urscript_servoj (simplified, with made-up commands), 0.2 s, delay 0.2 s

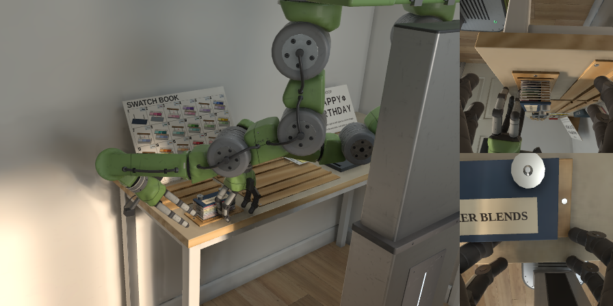R joints -52 -5 36 66 137 115 -78, 362 129 16, 10 0 -99, 3 -100 0, 70, tips 19 -43 145, 18 43 145, -18 43 145, -18 -43 145. L joints 42 -6 57 32 158 145 -93, 410 310 59, 2 -71 -70, 100 4 0, 126, tips 19 72 147, 18 -72 147, -18 -71 147, -18 71 147. Torso joints 773. Base. Camera -591 863 711, 74 -55 -39, -58 -82 4
right: servoj([-0.9055, -0.0833, 0.6361, 1.1469, 2.3989, 1.9998, -1.3651])
right: rq_move(113)
right: set_thumb([0.019, -0.043, 0.145])
right: set_index([0.018, 0.043, 0.145])
right: set_middle([-0.018, 0.043, 0.145])
right: set_ring([-0.018, -0.043, 0.145])
left: servoj([0.7314, -0.1077, 1.0000, 0.5550, 2.7546, 2.5342, -1.6237])
left: rq_move(0)
left: set_thumb([0.019, 0.072, 0.147])
left: set_index([0.018, -0.072, 0.147])
left: set_middle([-0.018, -0.071, 0.147])
left: set_ring([-0.018, 0.071, 0.147])
set_torso([0.773])
set_base([0.000, 0.000, 0.0000])

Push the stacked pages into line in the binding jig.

right: servoj([-0.8997, -0.0766, 0.6349, 1.1413, 2.3997, 1.9976, -1.3693])
right: rq_move(112)
left: servoj([0.7307, -0.1050, 0.9976, 0.5541, 2.7555, 2.5330, -1.6224])
set_base([0.000, 0.000, -0.0001])
